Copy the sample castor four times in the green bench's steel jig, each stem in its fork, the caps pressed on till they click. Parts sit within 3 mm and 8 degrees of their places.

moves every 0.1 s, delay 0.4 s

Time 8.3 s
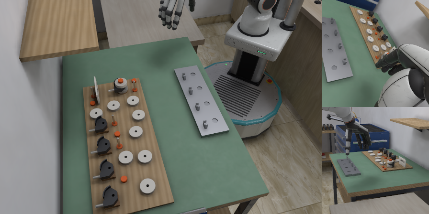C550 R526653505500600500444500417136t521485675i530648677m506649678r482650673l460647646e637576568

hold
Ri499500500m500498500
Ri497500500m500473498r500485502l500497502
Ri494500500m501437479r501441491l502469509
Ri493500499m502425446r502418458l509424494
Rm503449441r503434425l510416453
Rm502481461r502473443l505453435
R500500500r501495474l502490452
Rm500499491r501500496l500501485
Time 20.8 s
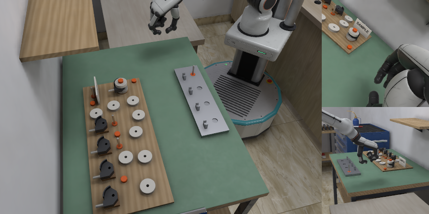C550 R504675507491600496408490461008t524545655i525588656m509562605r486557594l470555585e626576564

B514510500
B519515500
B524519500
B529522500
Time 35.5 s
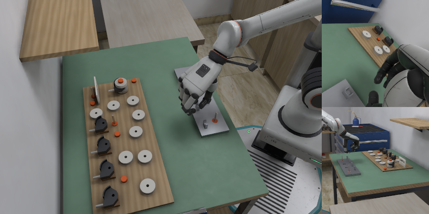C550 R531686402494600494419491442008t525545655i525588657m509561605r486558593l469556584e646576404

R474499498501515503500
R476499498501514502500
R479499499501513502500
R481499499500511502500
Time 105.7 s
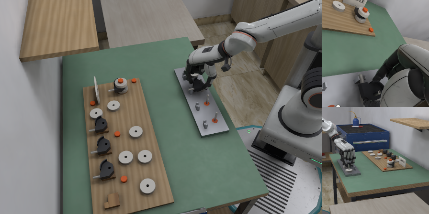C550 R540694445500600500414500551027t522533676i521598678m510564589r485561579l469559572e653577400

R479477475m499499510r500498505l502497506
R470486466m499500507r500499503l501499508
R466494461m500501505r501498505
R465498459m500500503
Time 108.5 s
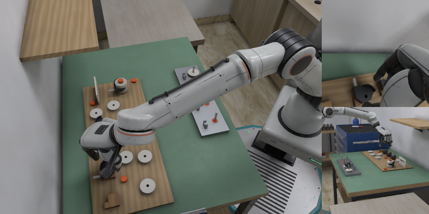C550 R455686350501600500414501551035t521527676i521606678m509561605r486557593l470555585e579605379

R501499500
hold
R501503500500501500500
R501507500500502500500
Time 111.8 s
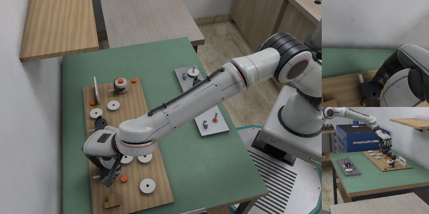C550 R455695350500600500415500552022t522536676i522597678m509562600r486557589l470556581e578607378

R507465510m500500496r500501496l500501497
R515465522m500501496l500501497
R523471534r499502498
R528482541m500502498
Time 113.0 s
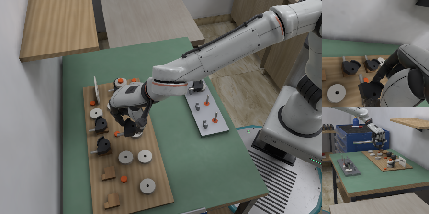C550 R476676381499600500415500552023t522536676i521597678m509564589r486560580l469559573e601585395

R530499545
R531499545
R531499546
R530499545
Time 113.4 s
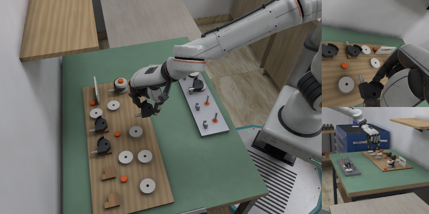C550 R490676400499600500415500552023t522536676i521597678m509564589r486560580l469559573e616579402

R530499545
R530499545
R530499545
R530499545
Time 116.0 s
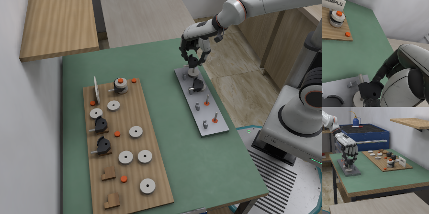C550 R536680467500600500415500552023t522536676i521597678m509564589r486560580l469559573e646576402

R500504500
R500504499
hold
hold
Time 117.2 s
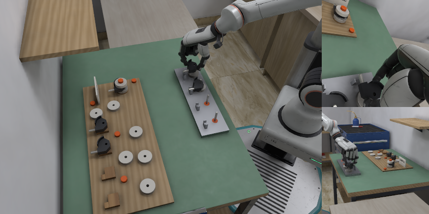C550 R535688467500600500413500550023t522536676i521597678m509564589r486560580l469559573e643576404

R501504499
hold
hold
hold
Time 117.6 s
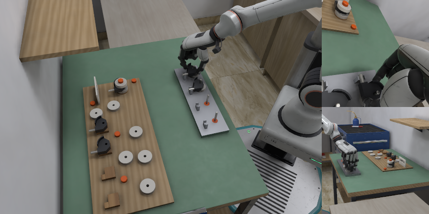C550 R535693467500600500413500550023t522536676i521597678m509564589r486560580l469559573e640576405

Rt500509498i501490498
Rt500499500i500499500
Ri500501500
R500499500t500499500i500501500
R500491500t500498500i500501500
R499481498t500497500i500502500
R494472491500498500500t500494500i501506500m500498506r500499502l500499502
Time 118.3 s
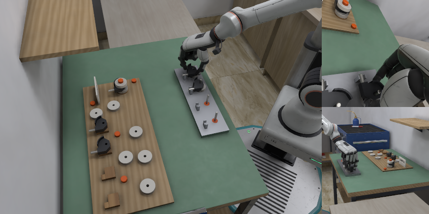C550 R535693467500600500413500550025t522535676i521599678m509564589r486560580l469559573e640576406

R487471482500494500500i501505500m500499508r500498509l501497508
R478478470500489500500m500500508r500498508l500499506
R472488461500485500500m500500509r500499504l500499503
R469496457499483500500m500499507r500500503l501500502
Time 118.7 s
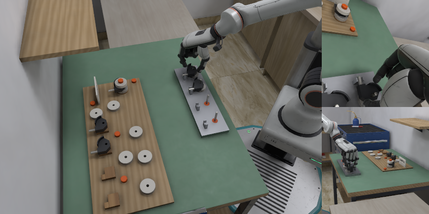C550 R535690467500600500413500550028t521533676i521601678m509564589r486560580l469559573e642576404

R468498456499482500500m500499505r500500503l501500502
R469500457499481500500r500500503l501500502
R471500459498481501500m500500502r500500503l500500502
R473500461498482501500l500500502
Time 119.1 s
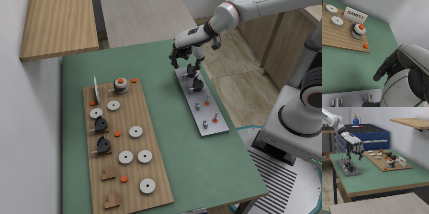C550 R525680453500600501406500533035t521528676i522606678m509562602r486558588l469557579e643576404

R473500461498482501500l500500502
R473500461498481501500r500499501l501499501
R473500462498481501500l501499501
R473500462498482501500
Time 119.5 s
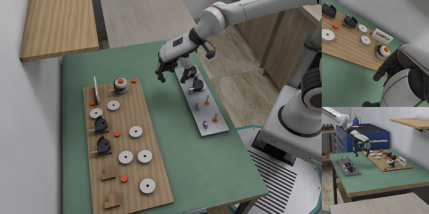C550 R511680435501600501400501506034t522528676i522606678m509562605r486558592l469556582e635576407

R473500462498482501500
R472500460498482502500
R470501458498481502500
R470505458499482501500
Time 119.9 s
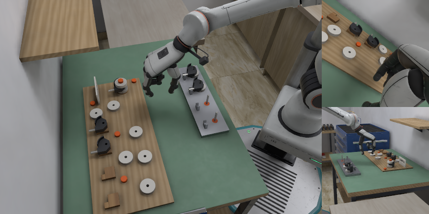C550 R499680419502600501402502478034t522528676i522606678m509562606r486557594l470556584e625577410

R471511460499484501500
R477520468498487501500
R484527477498489501500
R492526488498493501500
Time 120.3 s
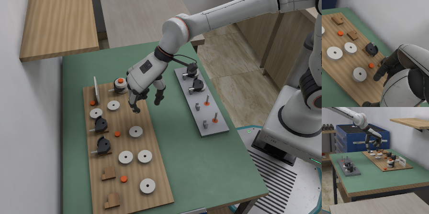C550 R488680404501600501411501455034t522528676i522606678m509562606r486557594l470555584e611581410

R498520495499497501500
R500511499
hold
hold
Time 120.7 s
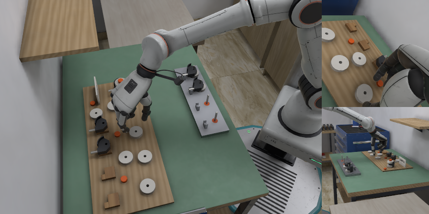C550 R477690389501600501423502436034t522528676i522606678m509562606r486557594l470555584e596587409

hold
hold
hold
R502498501
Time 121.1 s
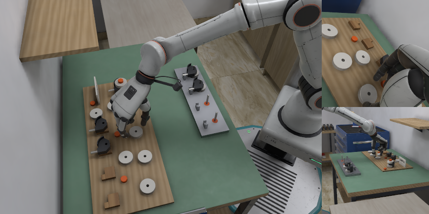C550 R477694389501600501424501435034t522528676i522606678m509562606r486557594l470555584e593589409

hold
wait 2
R502506500
R502511500
R502512500
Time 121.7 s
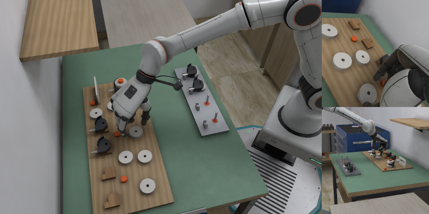C550 R477694389500600500424500435034t522528676i522606678m509562606r486557594l470555584e593589409

R501508500
R501504500
hold
hold
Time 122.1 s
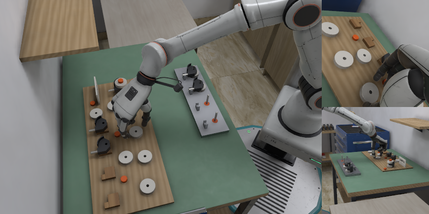C550 R477697389501600500424501435034t522528676i522606678m509562606r486557594l470555584e592589409

Rt500505500i500496500
hold
Ri500496500
R501500500500499500500t500503500i500496500
Rt500503500i500496500
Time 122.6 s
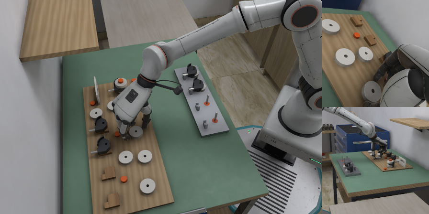C550 R477699389500600500424500435034t522528676i522606678m509562606r486557594l470555584e591590409

R501500500500500500500t500503500i500495500
Rt500503500i500495500
Ri500496499m500500499
Rt500509498i501490498m500500496r500501497l500500498
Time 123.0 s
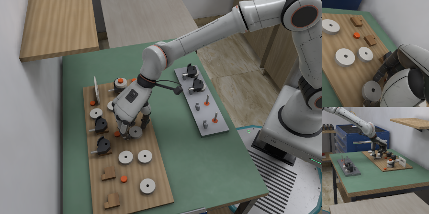C550 R477699389500600500425500434028t522533676i522603678m509562606r486557594l470555584e591590409

Rt501516496i502483496m500499495r500500496l501501496
Rt501517496i502482496m500500495r500500496
R501499500t501517496i502481496m500500495r500500496l501501496
R501492500m500500496r500500496l501501497
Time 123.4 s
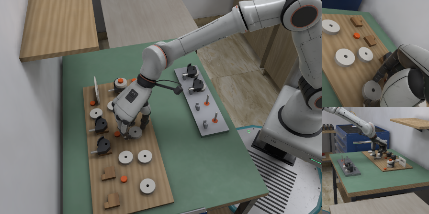C550 R477699389500600500425500434025t522535677i522600678m509562605r486557594l470555584e591590409

R502484500m500500496r500501496l500501497
R503473502m500500496r500501496l500501497
R507466505m500500496r500501496l500501497
R516464513m500500496r500501496l500501497
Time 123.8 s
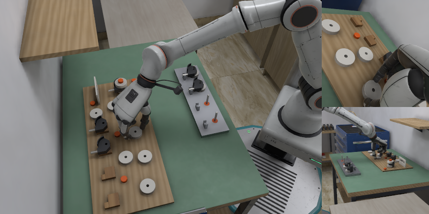C550 R477699389500600500425500434022t522536676i521599678m509562598r486557588l470557579e591590409

R526468522
R533480530m500502498r499502498l500501498
R537491533
R539497533
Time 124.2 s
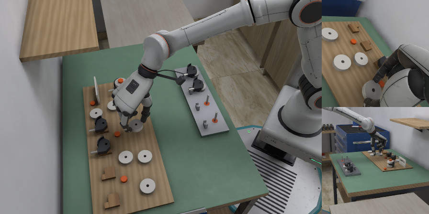C550 R479687390500600500424500434022t522536676i521599678m509562593r486558583l470558575e596587409

R539499533t500517496m500501499r500502498
R539500534
R539500534500500498500
R539500534
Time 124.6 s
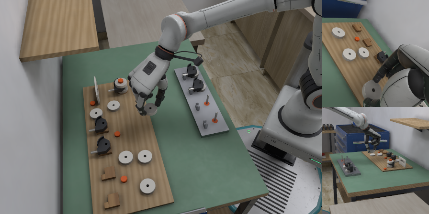C550 R494680403499600500424499435023t522536676i521599678m509563590r486560580l469559573e610581411

R539500534
R540500535
R539500534
R538500533
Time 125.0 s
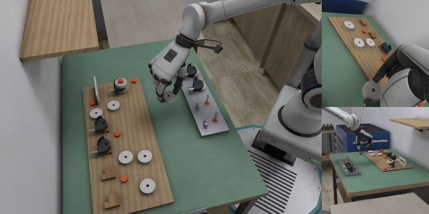C550 R511680417498600499424498435024t522536676i521599678m509564589r486561579l469560572e622578412

R536500531
R532501527
R526501523
R519503517
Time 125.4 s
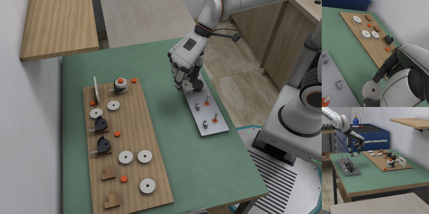C550 R526680430498600499424498435024t522536676i521599678m509564589r486561579l469559572e632576410

R512504510
R506503505
hold
hold
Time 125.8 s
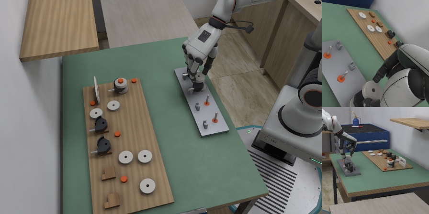C550 R541680443498600499424498435024t522536676i521599678m509564589r486561579l469559572e636576409

R501500499
hold
R502502501
R502504502
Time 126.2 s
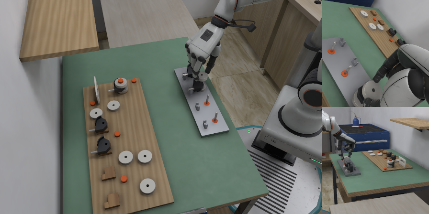C550 R543681445500600500424500435024t522536676i521599678m509564589r486561579l469559572e636576409

R502506501
R501505500
R499505499
R497505499
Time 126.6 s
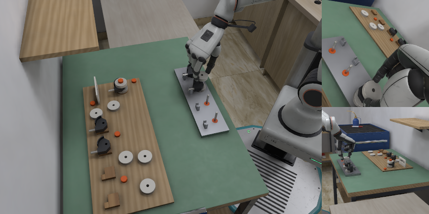C550 R544682445500600500424500435024t522536676i521599678m509564589r486561579l469559572e636576409

R498505499
R500504500
hold
R501500499
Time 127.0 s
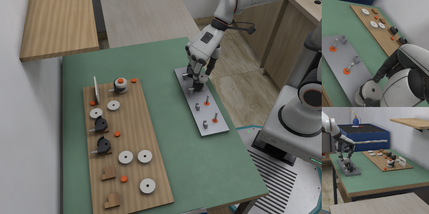C550 R543684446500600500424500435024t522536676i521599678m509564589r486561579l469559572e635576410

hold
hold
hold
hold
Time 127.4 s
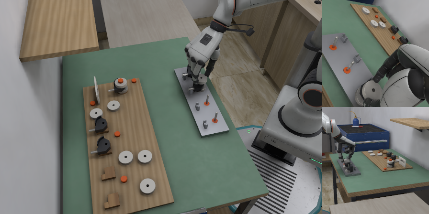C550 R543686446500600500424500435024t522536676i521599678m509564589r486561579l469559572e634576411

R500500499
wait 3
R500505499
R500510499
R500510500
R500507500
